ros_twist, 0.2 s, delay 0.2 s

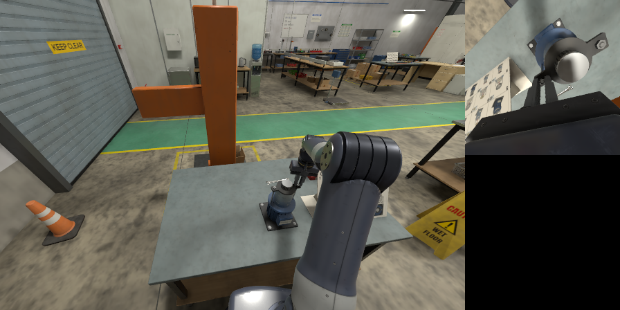R 554 -116 1019, 1 0 -100, 9 100 0, 12. Base. Camera 28 159 1580, 79 6 -61, 8 -100 0

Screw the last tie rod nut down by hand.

twist: {linear: {x: 0.000, y: 0.000, z: 0.000}, angular: {x: 0.01, y: 0.03, z: -2.19}}
gripper: {position: 0.000}
cmd_vel: {linear: {x: 0.000, y: 0.000}, angular: {z: 0.00}}
